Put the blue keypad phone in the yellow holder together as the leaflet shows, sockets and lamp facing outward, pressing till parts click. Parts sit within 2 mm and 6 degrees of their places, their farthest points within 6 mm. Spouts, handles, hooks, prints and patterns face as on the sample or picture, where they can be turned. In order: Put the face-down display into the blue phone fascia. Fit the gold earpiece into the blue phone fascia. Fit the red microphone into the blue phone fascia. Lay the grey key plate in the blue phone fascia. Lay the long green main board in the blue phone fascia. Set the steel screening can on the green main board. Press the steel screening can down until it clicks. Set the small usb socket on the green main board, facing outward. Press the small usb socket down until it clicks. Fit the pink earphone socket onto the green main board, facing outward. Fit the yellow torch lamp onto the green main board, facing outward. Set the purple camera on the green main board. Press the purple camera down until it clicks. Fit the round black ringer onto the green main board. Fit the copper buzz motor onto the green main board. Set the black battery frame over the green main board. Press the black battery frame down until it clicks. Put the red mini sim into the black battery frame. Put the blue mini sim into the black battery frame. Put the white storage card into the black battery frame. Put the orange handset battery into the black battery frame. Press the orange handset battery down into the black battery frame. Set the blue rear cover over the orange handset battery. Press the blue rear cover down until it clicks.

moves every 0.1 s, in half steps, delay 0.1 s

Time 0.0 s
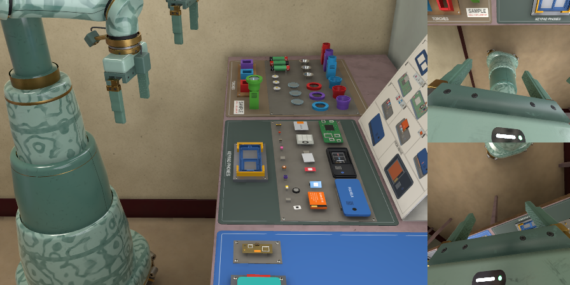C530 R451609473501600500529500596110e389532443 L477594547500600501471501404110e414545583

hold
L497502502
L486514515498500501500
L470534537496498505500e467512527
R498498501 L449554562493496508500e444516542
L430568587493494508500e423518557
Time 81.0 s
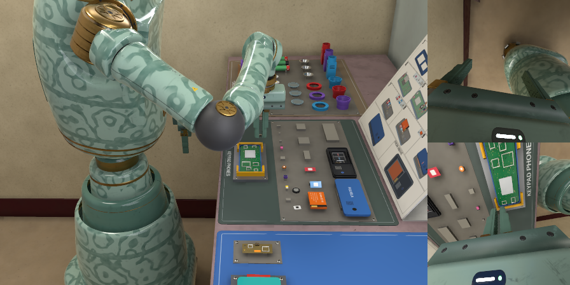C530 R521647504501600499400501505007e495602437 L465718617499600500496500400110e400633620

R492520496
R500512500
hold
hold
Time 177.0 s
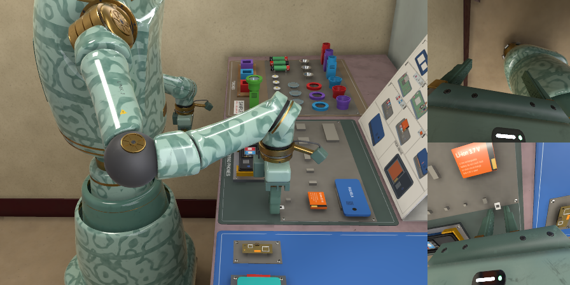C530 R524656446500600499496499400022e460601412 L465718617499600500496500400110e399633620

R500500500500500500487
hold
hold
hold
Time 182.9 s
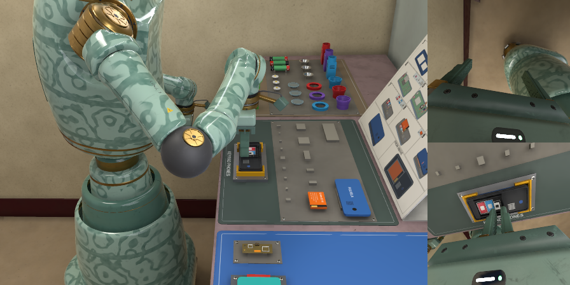C530 R511650491500600499494499400012e481608427 L465718617499600500496500400110e400633620

R500496500
R499492498
R500484497
R504476492
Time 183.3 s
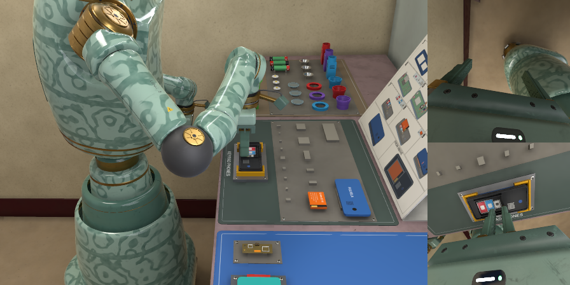C530 R511649490500600499494499400014e482607426 L465718617499600500496500400110e400633620

R509472481
R515472469
R517476465
R514482472
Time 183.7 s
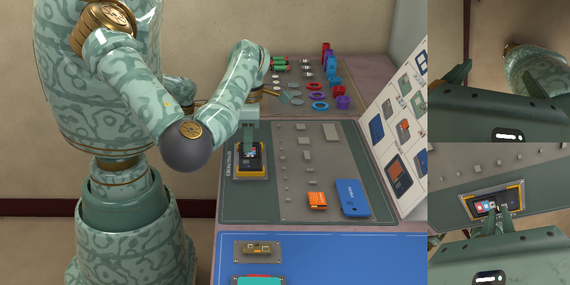C530 R513644486500600499494499400014e481603424 L465718617499600500496500400110e400633620

R509490481
hold
hold
hold
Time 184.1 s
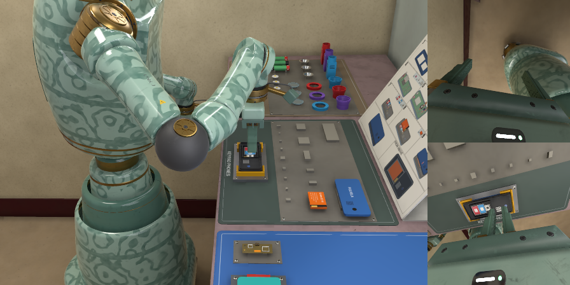C530 R515642483500600499494499400014e480601422 L465718617499600500496500400110e400633620

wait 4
R505492494
R514488485
R533492463
R552502442
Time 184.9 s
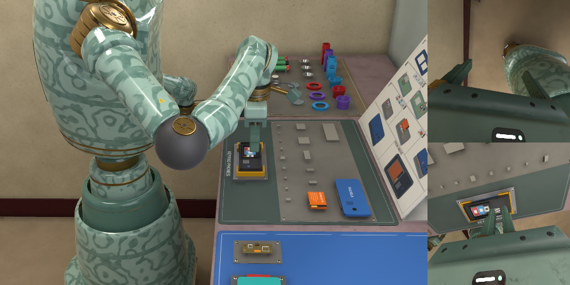C530 R517641481500600499494499400014e480600421 L465718617499600500496500400110e400633620

R562508429
R567512426e486514495
R569514425
R569516425
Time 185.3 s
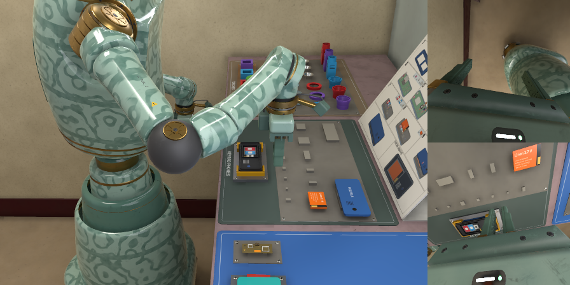C530 R531643464499600499494499400014e477602419 L465718617499600500496500400110e399633620

R565516427
R557518436500500497500
R548522447
R536524458499500498540
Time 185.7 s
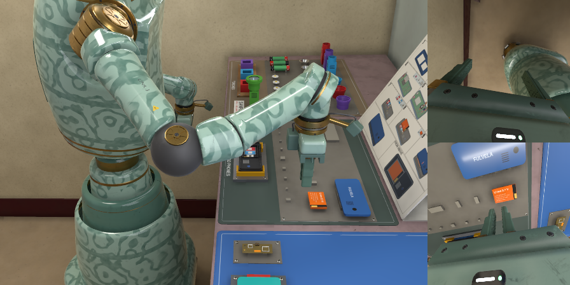C530 R543647450499600500494500400014e478604422 L465718617499600500496500400110e399633620

R521524477499500498540
R508522491499500498529
R502514499
hold
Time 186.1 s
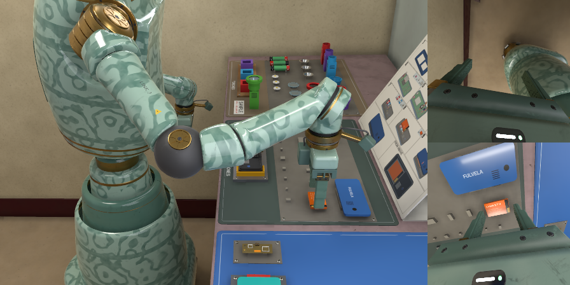C530 R546651447500600499494499400064e479606423 L465718617499600500496500400110e399633620

hold
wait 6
R501502502
R502506503
R501510504
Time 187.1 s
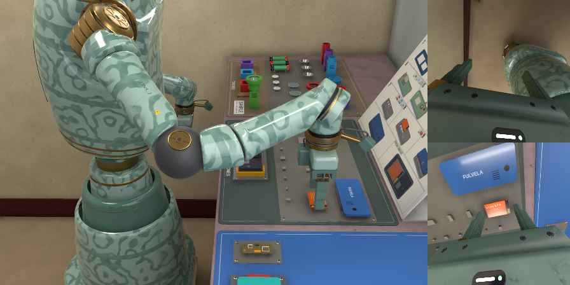C530 R546652447500600499494499400064e479606424 L465718617499600500496500400110e399633620

R500508503
R500506500
hold
hold
